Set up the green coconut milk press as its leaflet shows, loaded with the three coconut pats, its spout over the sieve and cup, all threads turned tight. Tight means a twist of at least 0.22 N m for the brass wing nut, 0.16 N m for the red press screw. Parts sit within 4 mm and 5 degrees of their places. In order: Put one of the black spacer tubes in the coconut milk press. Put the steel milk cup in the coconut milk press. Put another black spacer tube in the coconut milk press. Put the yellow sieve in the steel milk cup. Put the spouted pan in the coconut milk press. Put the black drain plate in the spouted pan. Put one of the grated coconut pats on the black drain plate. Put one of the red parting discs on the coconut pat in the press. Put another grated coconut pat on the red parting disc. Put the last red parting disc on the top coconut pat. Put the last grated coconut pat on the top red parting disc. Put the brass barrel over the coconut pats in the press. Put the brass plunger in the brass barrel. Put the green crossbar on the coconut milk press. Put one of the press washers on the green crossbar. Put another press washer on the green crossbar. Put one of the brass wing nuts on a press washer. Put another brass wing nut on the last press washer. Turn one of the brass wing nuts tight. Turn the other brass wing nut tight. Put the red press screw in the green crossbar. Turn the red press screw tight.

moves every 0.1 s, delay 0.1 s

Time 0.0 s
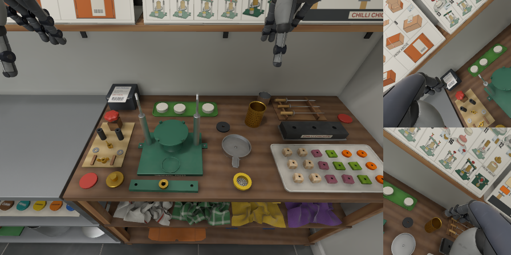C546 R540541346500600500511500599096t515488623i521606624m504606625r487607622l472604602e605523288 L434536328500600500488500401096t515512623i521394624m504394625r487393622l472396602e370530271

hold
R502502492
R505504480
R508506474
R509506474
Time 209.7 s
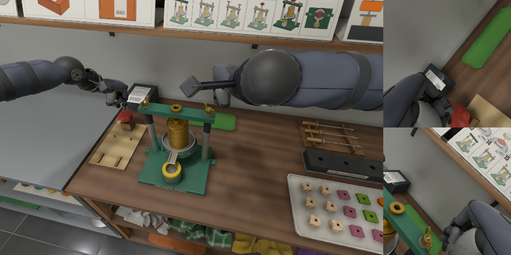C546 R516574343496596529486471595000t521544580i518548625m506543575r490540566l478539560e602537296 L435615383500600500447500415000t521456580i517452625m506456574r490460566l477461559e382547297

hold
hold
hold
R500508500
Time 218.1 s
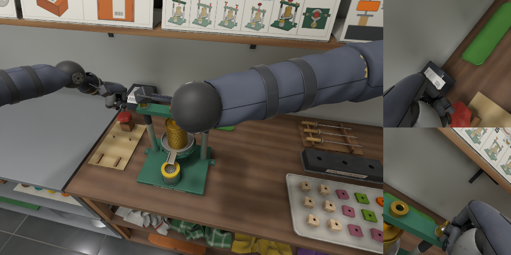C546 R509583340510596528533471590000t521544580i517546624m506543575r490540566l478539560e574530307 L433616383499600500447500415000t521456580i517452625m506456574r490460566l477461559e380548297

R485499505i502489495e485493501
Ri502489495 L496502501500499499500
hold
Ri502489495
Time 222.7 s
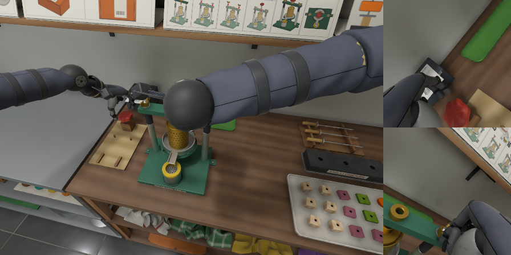C546 R510582339511596527536471589000t521544580i518545623m506543575r490540566l478539560e575524304 L434623384500600499447499415062t515492625i523415626m506415625r490460566l479461559e384550299

R506481497e506483491 L501510500t500496500i500504500m500505500
R506477498i499502501e506476487 Lt500496500i500504500m500505500
R515486500496497501500i500502501e522485486 Lt500496500i500505500m501505500
R528500502492493503500e543502485 Lt500496500i500505500m501505500
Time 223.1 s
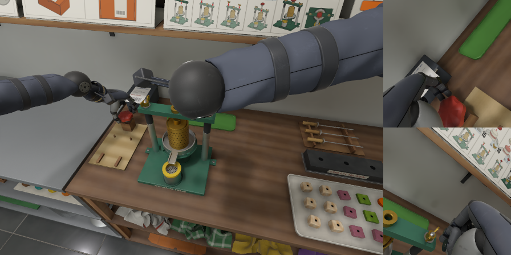C546 R514574338510596525534473590000t521544580i517547624m506543575r490540566l478539560e580517300 L434625385501600500447500415052t515487625i523420626m506421626r490460566l479461559e384551299

R536515504490491504500 Lt500496500i500505500m500505500
R538528504490490504500 Lt500501500i500505500m500505500
R535534503490490503500e547533486 Li500501500m500506500
R532536502491492502500 Lt501493499i500502499m500502499
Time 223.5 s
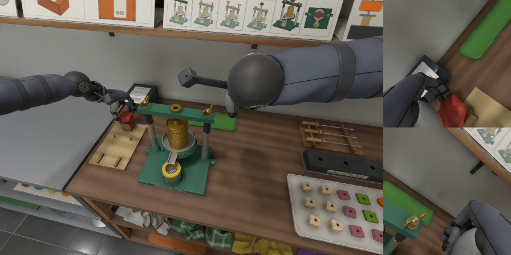C546 R529585339502599511522489597000t521544580i518548625m506543575r490540566l478539560e601527293 L434625385500600500447500415048t515488625i523424626m506426626r490460566l479461559e383551299

R530535502493494501500 Lt501483498i500505499m500504498r500500497l500499498
R528534501495495501500 Lt502476496i499509498m500507497l501500497
R522528500495495501500 Lt502479496r500500497l501500497
R516520500496496500500 Lt502479496i499512498m499510497r500500497l501499497
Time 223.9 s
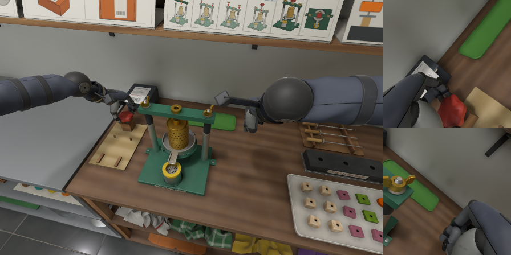C546 R540599339500600502513498599000t521544580i518548625m506543575r490540566l478539560e613538287 L434625385500600500447500415044t515484624i524424625m507426625r490460563l479461557e383551299

R509511501498498500500 Lr500500497l501500498
Lr500500497l500500498
Lr500500497l500500498
hold
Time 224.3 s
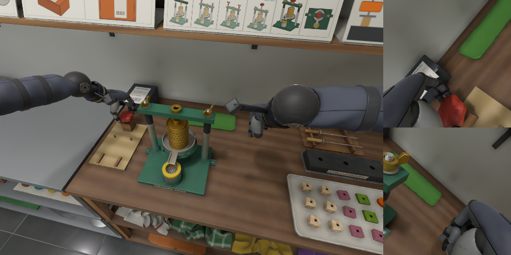C546 R543602339500600500511500599000t521544580i518548625m506543575r490540566l478539560e615539285 L434625385500600500447500415044t515484624i524424625m506427625r490460560l479461554e384551299

Lr500499497l500499498
hold
L500499499
L501498498r499499499l500499499
hold
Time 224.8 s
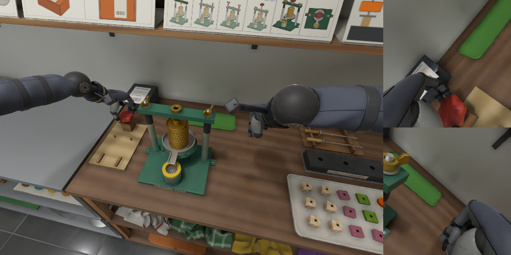C546 R543602339500600500511500599000t521544580i518548625m506543575r490540566l478539560e615539286 L434625384500600500447500415044t515484624i524424625m506427625r490459557l479460552e383551299

hold
L501490499m501509498r500498499
L501480500
L500475500
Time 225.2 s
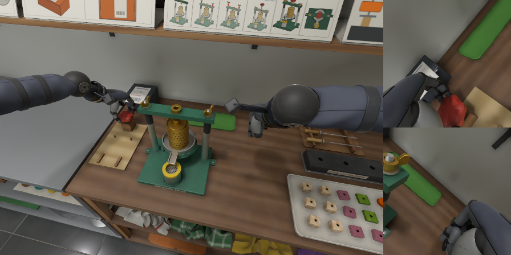C546 R543602339500600500511500599000t521544580i518548625m506543575r490540566l478539560e615539285 L434622384500600500447500415044t515484624i524424625m506427625r490457556l478459551e383549298

L501476499
L504474498e499487497
L509472495
L518468490
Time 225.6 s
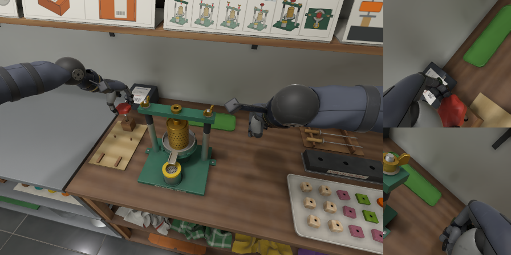C546 R543602339500600500511500599000t521544580i518548625m506543575r490540566l478539560e615539285 L435611383500600500447500415044t515484624i524424625m507427625r490457556l478459551e382545297

L526464486
L530462485
L532462485e507480502
L532462486e509478503
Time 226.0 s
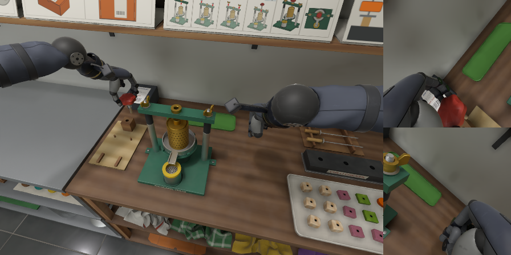C546 R543602339500600500511500599000t521544580i518548625m506543575r490540566l478539560e615539286 L446596378500600500447500415044t515484624i524424625m507427625r490457556l478459551e383537296

L532462487
L532462487
L533462486
L533465484
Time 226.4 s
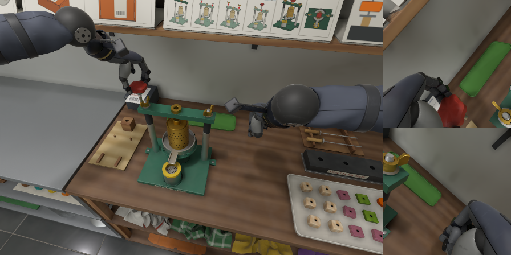C546 R543602339500600500511500599000t521544580i518548625m506543575r490540566l478539560e615539286 L460580372500600500447500415044t515484624i524424625m507427625r490457556l478459551e388529298

L534467481t503479496i498512498e516477503
L535472476
L535477471
L534485468
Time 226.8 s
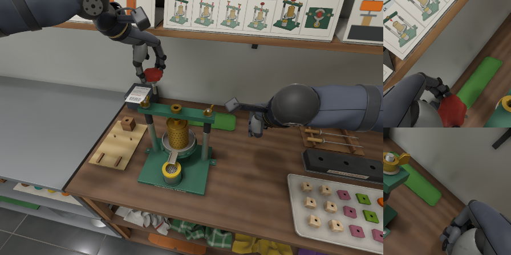C546 R543602339500600500511500599000t521544580i518548625m506543575r490540566l478539560e615539286 L475566363500600500447500415044t515484624i524424625m507427625r490457556l478459551e395520299

L531491468
L524499474e511487500
L516503482
L507504491
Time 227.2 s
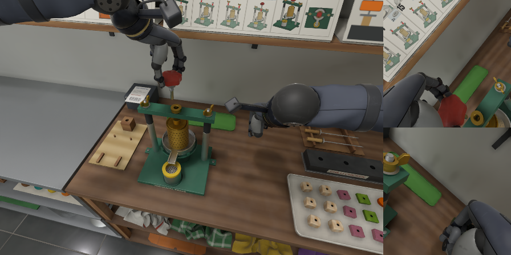C546 R543602339500600500511500599000t521544580i518548625m506543575r490540566l478539560e615539286 L487564350500600500447500415044t515484624i524424625m507427625r490457556l478459551e399514300

L502501497
hold
hold
L500500500
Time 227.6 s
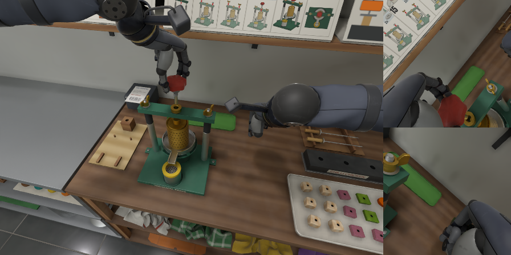C546 R543601339500600500511500599000t521544580i518548625m506543575r490540566l478539560e615539285 L489564349500600499447500415044t515484624i524424625m507427625r490457556l478459551e400514300

L499502500500500499500
L498504500
L498505500500500499500
L498505499500500498500
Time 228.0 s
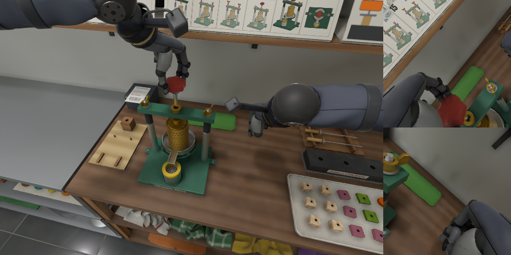C546 R543601339500600500511500599000t521544580i518548625m506543575r490540566l478539560e615539285 L488566349502600499447500415044t515484624i524424625m507427625r490457556l478459551e398515300

L499506499
L499506500
L500505501
L500505500
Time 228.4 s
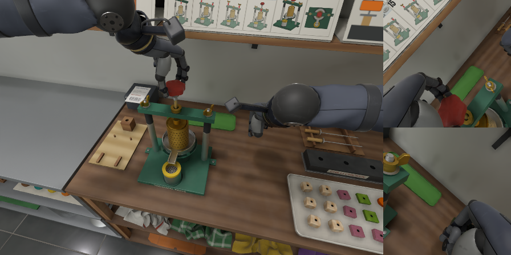C546 R543601339500600500511500599000t521544580i518548625m506543575r490540566l478539560e615539285 L488568349503600499447501415044t515484624i524424625m507427625r490457556l478459551e397517300

hold
hold
hold
L500506500
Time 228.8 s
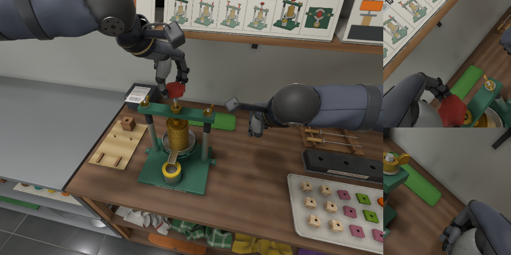C546 R543601339500600500511500599000t521544580i518548625m506543575r490540566l478539560e615539285 L488569349503600499447501415044t515484624i524424625m507427625r490457556l478459551e397517300

L500513500
L500514500
L500510500t501484498i498509499m500507498
L500505500t500495500i499503500m500502500
